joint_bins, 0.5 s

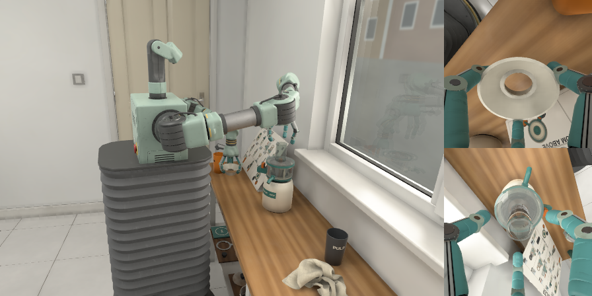R joints 100 10 -84 71 -127 126 87, 559 -25 350, -1 0 -100, -34 94 0, 89, tips 0 -53 147, 46 26 147, -45 26 146. L joints 76 56 -99 104 -129 85 96, 454 322 71, 1 0 -100, 35 94 0, 78, tips 0 54 147, 36 -21 146, -39 -23 146. Torso joints 380. Base. Camera -133 -1144 740, 32 89 -32, 94 -34 2

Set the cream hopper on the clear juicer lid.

131 186 131 189 132 136 128 161 128 128 128 128 128 128 128 128 128 172 111 134 159 142 174 149 113 128 129 128 128 128 128 128 129 128 129 128 128 128
